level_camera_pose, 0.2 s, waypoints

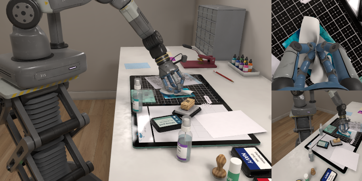R 173 388 930, 46 84 -29, -88 37 -30, 5, tips 0 -10 121, 7 0 120, 0 8 120, -8 0 120. Camera 408, 0 38 92, 100 1 0
R543597482546584471412537470005t500500500i500500500m500500500r500500500

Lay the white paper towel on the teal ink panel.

R544596482546584471412537469004t500497500i506500501m500504500r496500500
